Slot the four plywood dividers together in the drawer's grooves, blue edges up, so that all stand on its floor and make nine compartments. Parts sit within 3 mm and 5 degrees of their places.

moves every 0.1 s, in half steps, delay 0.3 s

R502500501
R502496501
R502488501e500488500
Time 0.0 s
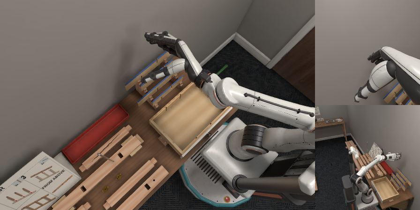C570 R499668359404525509506490599136t521485675i530648677m506649678r482650673l460647646e656670287

R500476500e500476500
R500466500e500466500
R502458501e500462500
R502450501e500458500
R502448501e500458500
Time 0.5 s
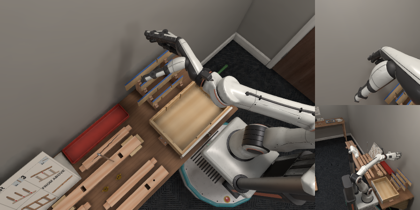C570 R498664359404525508506490599136t521485675i530648677m506649678r482650673l460647646e656667287

R502456501e500458500
R502460501e500458500
R502460501e500458500
R502456501e500458500
R502456501e500458500
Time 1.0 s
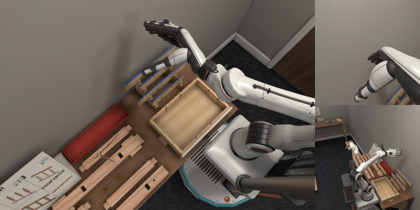C570 R499652359404525509506490599136t521485675i530648677m506649678r482650673l460647646e656656287

R500458500e500458500
R500462500e500458500
R502460501e500458500
R502456501e500458500
R502454501e500458500
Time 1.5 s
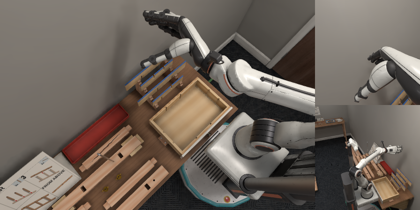C570 R498639359404525509506490599136t521485675i530648677m506649678r482650673l460647646e656642287

R502460501e500460500
R502460501e500460500
R502460501e500458500
R502458501e500458500
R502460501e500458500
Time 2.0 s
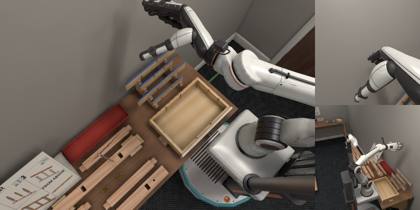C570 R499627359404525509506490599136t521485675i530648677m506649678r482650673l460647646e656631287

R502464501e500458500
R502474501e500464500
R500486500e500480500
R500494500
hold
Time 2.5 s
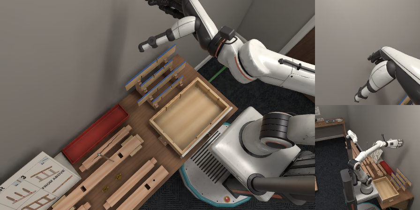C570 R499618359404525509506490599136t521485675i530648677m506649678r482650673l460647646e656622287

hold
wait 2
B496505500
B489514500
B481524500
B474533500
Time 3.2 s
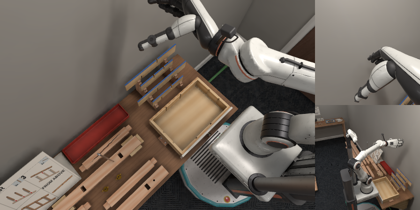C570 R498617359404525509506490599136t521485675i530648677m506649678r482650673l460647646e656619287

B469540500
B464546500
B462549500
B462548499
B463547499
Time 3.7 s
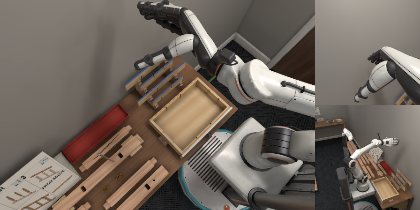C570 R496617341404525508506490599136t521485675i530648677m506649678r482650673l460647646e654619269

B465544500
B470537500
B477530500
B485520500
B492510500
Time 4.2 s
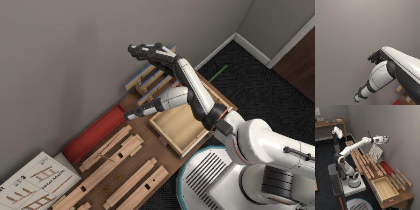C570 R491617308404525509506490599136t521485675i530648677m506649678r482650673l460647646e649619237

hold
R502500507
hold
hold
hold
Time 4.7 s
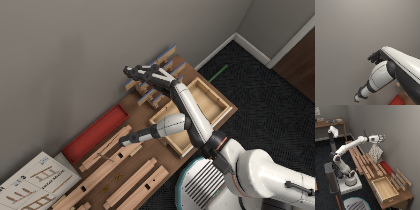C570 R489617297404525509507490599136t521485675i530648677m506649678r482650673l460647646e647619225

hold
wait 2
Ri501500500m501500500r500482502l500495503
Ri503500500m502500500r500445491l503462510
Ri503500500m503500500r502415454l509421491
Rr504432429l510418449
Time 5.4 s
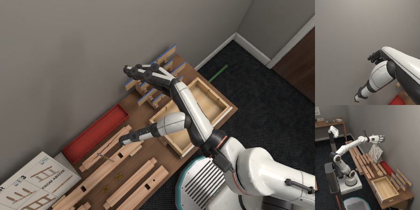C570 R489617297404525509506490599136t521485675i530648677m506649678r482649673l460647646e647619225

Rr502472440l505454435
Rr501495473l500492456
Rl500504485
Rt500501500i501497501m500499500r501500494l501501493
R504514514504500495500t500506501i501490501m500493500
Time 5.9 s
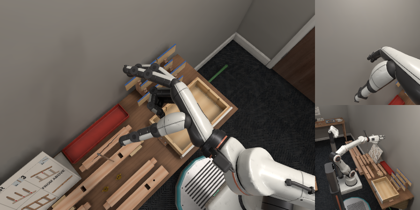C570 R489617297404525509506490599136t521484675i533648677m509649678r485557601l469553596e647619225

R508534532507500488500t500511501i500486501m500488500r500501496
R510554549511498483500t500515501i500489500m500488500
R513566558513498480500t500513500i500490499m500488500
R514572562513498477500t500512500i500489500m500488500
R516578566513498474500t500513500i500488500m500488500
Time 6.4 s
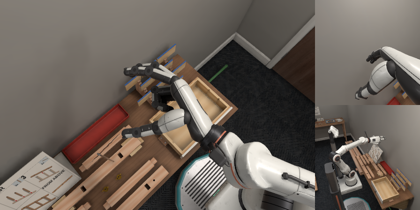C570 R490622301405531509505486599123t522493676i534635678m509640678r486557594l470555585e646619223

R516578566511496476500t500513500i500487500m500488500
R516578566512496479500t500511500i500488500m500488500
R516578566511496480500t500510500i500488500m500488500
R515578565508496481500t500510500i500488500m500488500
R516580566508496481500t500509500i500488500m500488500
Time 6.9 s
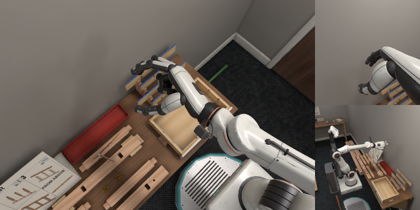C570 R494647321415551510495472596079t522516677i534614678m509618678r486557594l470555585e633615220

R518578565509494482500t500509500i500488500m500488500
R518578565508494483500t500509500i500488500m500488500
R518580565507494485500t500510500i500489500m500488500
R516578564507494488500t500510500i500494500m500494500
R514582562506494489500t500511500i500497500m500495500
